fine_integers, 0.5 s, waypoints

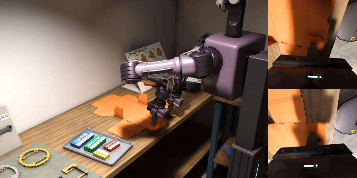R 412 -22 885, 25 3 -97, -96 -11 -26, 0. L 391 146 884, 26 3 -97, -96 -11 -26, 0. Base. Camera -602 1311 1770, 64 -65 -41, -71 -70 1
41179,-2213,88497,-21968,19501,-2536,0,39077,14574,88373,-21959,19505,-2558,0,0,0,0

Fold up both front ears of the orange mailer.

42298,-5611,94897,-21861,19598,-2524,39,39231,18109,94773,-22049,19398,-2564,0,-13,15,7
